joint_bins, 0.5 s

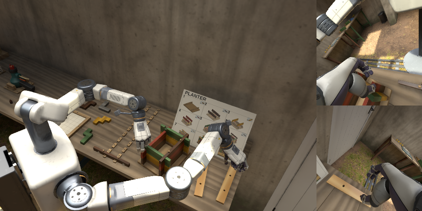R joints 89 27 -85 46 49 -89 84, 748 -363 995, 0 1 -100, 41 -91 0, 54, tips 15 12 124, 24 81 125, 6 81 125, -10 40 66, -22 39 59. L joints 85 30 -80 100 113 -71 -47, 449 -8 1001, 0 -2 -100, 40 92 -1, 26, tips 15 -26 124, 24 -67 126, 7 -67 125, -10 -40 66, -21 -39 59. Torso joints 676. Base. Camera -14 -735 1994, 47 60 -64, 80 -60 2

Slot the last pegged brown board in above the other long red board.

128 128 128 128 128 128 128 143 128 128 128 128 128 128 128 128 128 128 128 128 128 128 128 110 154 122 154 136 102 61 70 128 128 128 128 128 128 128 128 128 128 128 128 128 128 128 128 128 128 128
